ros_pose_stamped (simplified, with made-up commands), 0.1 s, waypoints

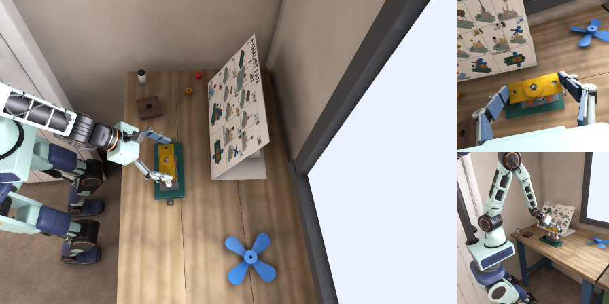R 506 -78 147, 70 1 -72, 1 -100 0, 115. Base. Camera 568 -545 1058, 12 46 -88, 99 -11 8
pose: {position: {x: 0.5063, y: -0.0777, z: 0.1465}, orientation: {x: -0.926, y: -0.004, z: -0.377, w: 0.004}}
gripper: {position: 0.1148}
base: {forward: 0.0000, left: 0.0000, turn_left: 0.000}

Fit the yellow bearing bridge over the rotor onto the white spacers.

pose: {position: {x: 0.5052, y: -0.0772, z: 0.1394}, orientation: {x: -0.927, y: -0.004, z: -0.376, w: 0.003}}
gripper: {position: 0.1007}
base: {forward: 0.0001, left: -0.0002, turn_left: 0.000}
